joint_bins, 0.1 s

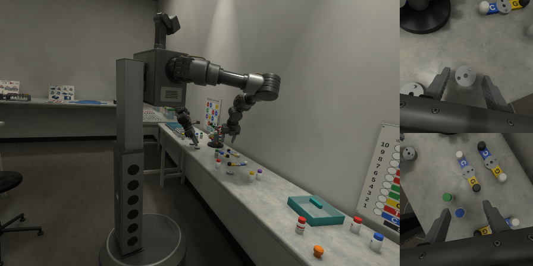R joints 83 45 -113 119 -43 -19 -89, 453 -193 133, 19 36 -91, 89 -45 0, 58. L joints 54 31 -103 118 -28 -58 -82, 402 74 43, 42 -35 -84, -64 -77 0, 58. Torso joints 843. Base. Camera -413 -1085 467, 57 79 -24, 82 -56 9

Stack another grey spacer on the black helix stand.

128 128 128 128 128 128 128 136 126 127 127 124 133 129 124 134 128 128 128 128
